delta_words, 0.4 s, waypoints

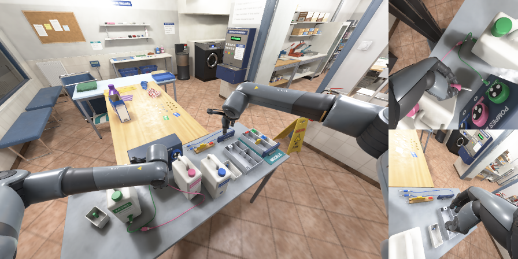R 158 419 514, 1 100 0, 28 0 96, 34, tips 17 22 124, 26 72 124, 6 72 124, -13 40 67. L -174 577 345, -21 72 66, -14 -69 71, 0, tips 13 -35 123, 24 -57 125, 6 -45 63, -14 -43 56. Base. Camera 1687, 0 63 77, 100 0 0

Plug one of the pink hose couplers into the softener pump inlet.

R right 0 close 1t500499499i500500500m500500500r500500499 L right 5 down 88 away 50 tipaway 13 cw 18 tipleft 2t509477491i498523489m500500501r500500500 B500500500
